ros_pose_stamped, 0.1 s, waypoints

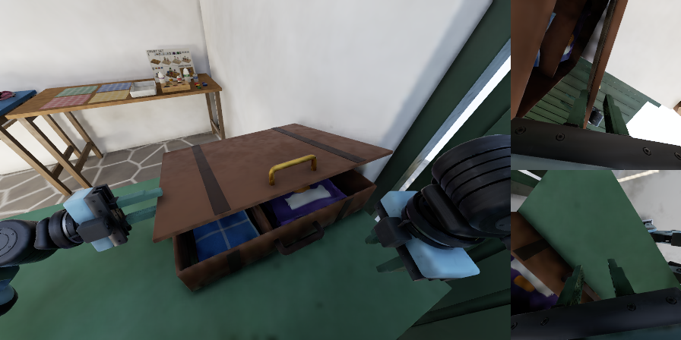R 344 -228 963, 11 0 -99, -99 1 -11, 38. L 430 197 1008, 42 -91 0, 27 12 95, 25. Base. Head 0 41. Camera 210 0 1285, 75 0 -66, 0 -100 0
right_pose: {position: {x: 0.3442, y: -0.2282, z: 0.9627}, orientation: {x: -0.704, y: 0.708, z: -0.041, w: 0.039}}
right_gripper: {position: 0.0385}
left_pose: {position: {x: 0.4299, y: 0.1973, z: 1.0079}, orientation: {x: 0.660, y: 0.255, z: 0.045, w: 0.705}}
left_gripper: {position: 0.0251}
base: {forward: 0.0000, left: 0.0000, turn_left: 0.000}
head: {pan: 0.000, tilt: 0.721}

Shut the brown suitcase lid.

right_pose: {position: {x: 0.3441, y: -0.2282, z: 0.9625}, orientation: {x: -0.706, y: 0.706, z: -0.043, w: 0.038}}
left_pose: {position: {x: 0.4222, y: 0.1946, z: 0.9741}, orientation: {x: 0.670, y: 0.222, z: 0.081, w: 0.704}}
left_gripper: {position: 0.0246}
base: {forward: 0.0003, left: 0.0005, turn_left: -0.001}
head: {pan: 0.000, tilt: 0.719}
